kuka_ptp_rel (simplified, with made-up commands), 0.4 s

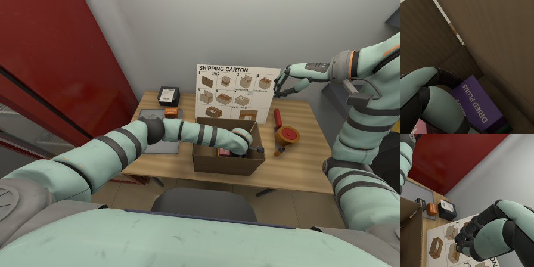R joints 38 34 11 127 123 -131 46, 396 -190 387, 15 21 -97, 55 79 26, 0, tips 10 35 104, 18 41 105, 3 42 105. L joints 64 4 -83 83 56 -87 128, 375 -155 72, -15 -22 -96, -99 3 15, 81, tips 13 9 104, 18 -89 104, 4 -89 105. Torso joints 386. Base. Camera 72 4 645, 54 5 -84, 9 -100 0

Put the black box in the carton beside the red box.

R: PTP_REL {A1 -0.15, A2 -0.14, A3 0.02, A4 0.03, A5 -0.11, A6 -0.03, A7 -0.11}
L: PTP_REL {A1 1.74, A2 0.93, A3 1.49, A4 2.73, A5 2.93, A6 -3.09, A7 1.21}
SET_torso({t1 0.8})
